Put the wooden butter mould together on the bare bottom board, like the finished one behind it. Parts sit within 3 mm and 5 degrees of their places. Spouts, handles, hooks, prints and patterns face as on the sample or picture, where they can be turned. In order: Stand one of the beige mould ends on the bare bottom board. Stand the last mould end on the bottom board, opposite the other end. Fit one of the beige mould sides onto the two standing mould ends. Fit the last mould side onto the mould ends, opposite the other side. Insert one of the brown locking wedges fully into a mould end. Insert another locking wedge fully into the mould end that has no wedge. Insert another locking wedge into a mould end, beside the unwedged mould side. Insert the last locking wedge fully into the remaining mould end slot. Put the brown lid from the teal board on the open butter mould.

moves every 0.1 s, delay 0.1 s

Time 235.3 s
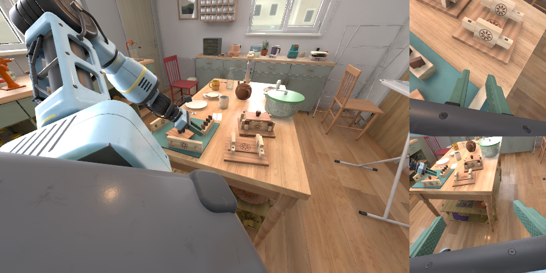C537 R574534208505540592600497496110e565567103 L497596383573568506509500400028e430498339 E569537

L479503496499519500500e520499510
L480504497499518500500e519502512
L481505497500516500500e515505511
L486507498500511500500e511507510
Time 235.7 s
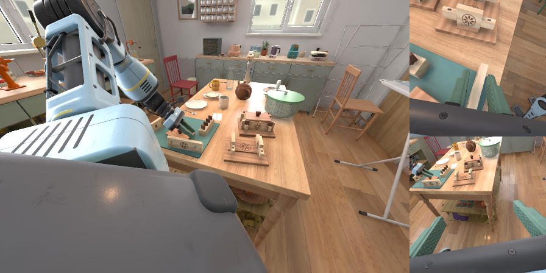C537 R574535208505540592600498496110e564567103 L488597382572568486481500402028e437498343 E569537

L492508498499507500500e508507508
L497505499
L499502500500501500500
hold
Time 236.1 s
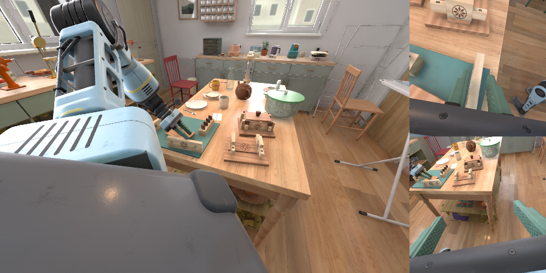C537 R574534208505540592600498496110e564567103 L484600381570568479472499404028e440500346 E569537

hold
L502506499e506503504
L503513498e510506508
L503517499e506510509
L501518500
